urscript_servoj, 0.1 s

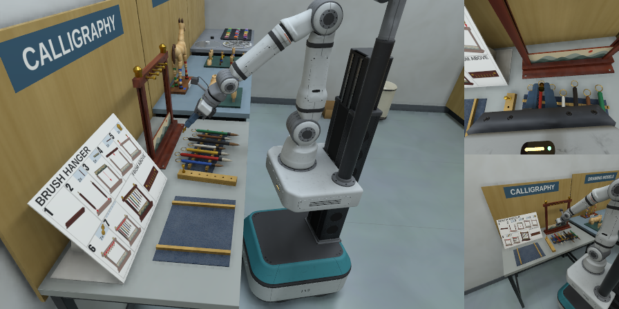R joints 5 -6 137 -17 9 24, 506 -48 159, 65 -10 -75, -20 -98 -4, 11. Torso joints 328. Base. Camera 507 957 687, -14 -82 -56, -99 16 2
servoj([0.0841, -0.1003, 2.3824, -0.3049, 0.1502, 0.4159])
rq_move(230)
set_torso([0.328])
set_base([0.000, 0.000, 0.0000])

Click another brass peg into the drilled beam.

servoj([0.1928, -0.1391, 2.4279, -0.3735, -0.0517, 0.4101])
rq_move(255)
